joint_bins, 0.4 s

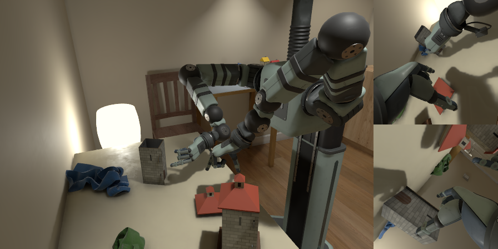R joints 99 15 58 121 31 86 -109, 516 -26 94, 88 -40 -25, 42 91 3, 60, tips 12 -10 103, 13 89 104, 5 36 62, -8 34 55. L joints 147 27 28 141 20 19 -29, 399 117 101, 0 0 -100, -86 50 0, 60, tips 16 10 104, 13 -89 104, 5 -37 63, -8 -33 58. Torso joints 665. Base. Camera 721 756 568, -29 -87 -40, -94 33 -5

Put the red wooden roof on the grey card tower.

108 139 146 144 129 148 106 192 128 128 128 128 128 128 128 128 128 128 128 128 135 89 138 123 152 131 168 144 128 121 129 128 136 130 128 128 128 128 128 128 128 128 128 128
